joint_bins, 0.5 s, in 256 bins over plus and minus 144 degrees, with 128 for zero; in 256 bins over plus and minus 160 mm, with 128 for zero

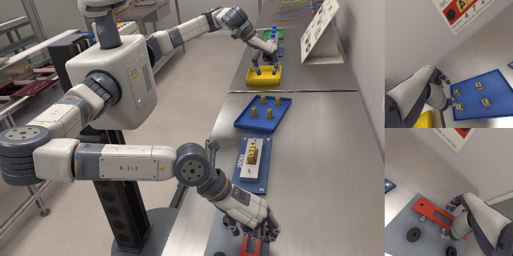R joints -48 103 39 99 82 -44 26, 556 -461 44, 0 0 -100, 100 0 0, 52, tips 15 14 124, 24 80 126, 6 80 125, -10 40 66, -22 40 59. L joints 100 51 -83 116 68 -85 65, 541 178 161, 0 0 -100, -100 1 0, 22, tips 15 -21 124, 15 -73 125, 6 -43 74, -10 -40 66, -21 -39 60. Torso joints 652. Base. Camera 639 -942 612, -30 81 -51, 95 27 -14

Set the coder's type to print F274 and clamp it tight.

127 128 127 128 127 130 129 93 128 132 128 128 122 128 128 123 128 128 128 128 128 128 128 128 128 128 128 128 128 128 58 128 128 128 128 128 128 128 128 128 128 128 128 128 128 128 128 128 128 128
